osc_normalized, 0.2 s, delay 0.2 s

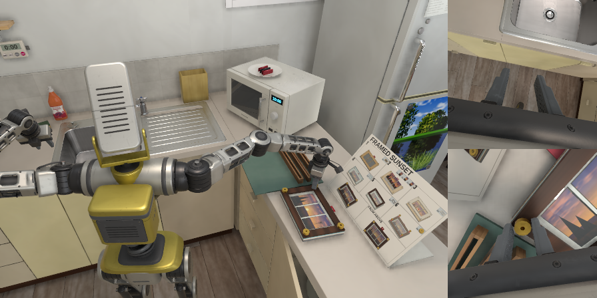R 286 -726 50, 0 0 -100, -87 49 0, 29. L 306 423 285, 47 13 -87, 26 -96 0, 40. Base. Camera -698 -303 1007, 80 -1 -60, -2 -100 -1

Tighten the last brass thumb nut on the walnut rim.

[0.002, -0.004, 0.000, 0.005, 0.009, 0.009, 0.67, 0.000, 0.000, 0.000, 0.000, 0.000, 0.000, 0.28, 0.000, 0.000, 0.000]
